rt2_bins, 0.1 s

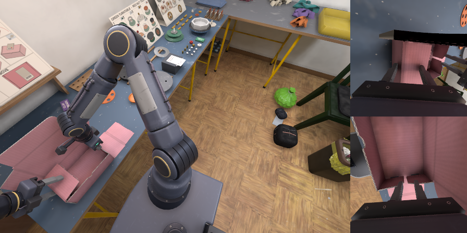R 443 -157 80, 13 -2 -99, 98 -14 13, 30. L 468 45 84, -3 -53 -85, -10 -84 53, 59. Base. Head -66 57. Camera 0 -63 730, 22 -50 -84, -91 -41 0

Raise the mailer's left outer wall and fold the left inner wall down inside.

0 128 128 128 128 128 128 178 129 127 125 137 118 131 122 128 128 128 128 128
